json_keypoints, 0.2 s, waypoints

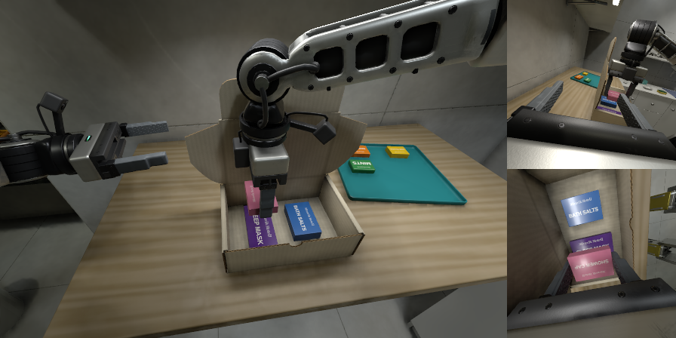R 390 -40 997, 0 0 -100, -100 -7 0, 69. L 468 140 1067, 21 -98 0, -98 -21 0, 100. Base. Head -4 40. Camera 124 -6 1279, 76 -5 -64, -7 -100 0
{"right": {"points": [390.0, -39.8, 1116.9, 434.2, -36.3, 996.9, 345.7, -42.8, 996.9]}, "left": {"points": [442.8, 257.0, 1067.3, 409.5, 127.1, 1067.1, 526.8, 152.4, 1067.3]}, "base": [0.0, 0.0, 0.000], "head": [-0.071, 0.697]}

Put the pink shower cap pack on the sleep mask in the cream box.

{"right": {"points": [389.9, -40.8, 1076.9, 433.2, -37.3, 956.9, 346.7, -43.7, 956.9]}, "left": {"points": [442.9, 256.6, 1067.2, 409.5, 126.6, 1067.0, 526.8, 152.0, 1067.1]}, "head": [-0.068, 0.697]}
